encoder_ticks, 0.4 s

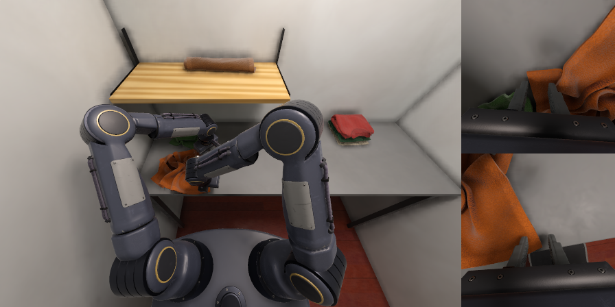R joints -44 50 10 106 -52 45 98, 359 98 840, 26 -3 -96, -11 -99 1, 34. L joints 2 49 26 90 -58 61 -84, 535 126 840, 12 13 -98, -71 71 1, 34. Torso joints 462. Base. Head 0 52. Camera 48 1 1468, 61 0 -79, 0 -100 0
1549,2616,2165,3257,1461,2559,3166,34,2076,2606,2338,3072,1393,2740,1095,34,462,0,0,2048,2048,2640

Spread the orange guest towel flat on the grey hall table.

1547,2655,2157,3237,1451,2537,3166,34,2076,2633,2328,3063,1382,2718,1102,34,462,0,0,2048,2049,2639
